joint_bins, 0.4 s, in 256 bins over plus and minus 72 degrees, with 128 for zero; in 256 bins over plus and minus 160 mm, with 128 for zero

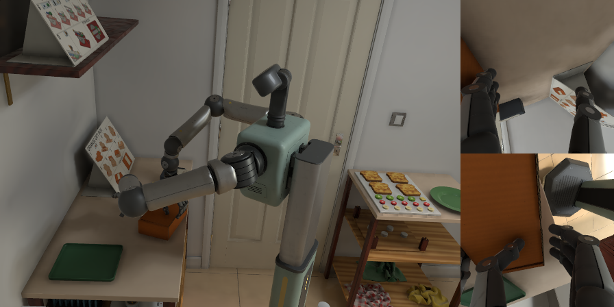R joints 96 -2 -116 88 -59 16 -11, 441 79 941, -16 8 -98, -97 -21 14, 41, tips 0 -31 145, 23 28 147, 0 28 147, -23 28 147. L joints 70 49 -94 97 -28 -15 -42, 644 136 938, 50 -44 -74, 86 32 39, 126, tips 0 76 145, 23 -74 147, 0 -74 147, -23 -74 147. Torso joints 832. Base. Camera -411 1291 1972, 40 -80 -44, -87 -48 8

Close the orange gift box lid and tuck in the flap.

126 124 126 116 125 142 121 82 128 128 128 128 128 128 128 128 128 128 128 128 128 128 128 128 128 128 128 255 128 128 128 128 128 128 128 128 128 128 128 128 128 128 128 128
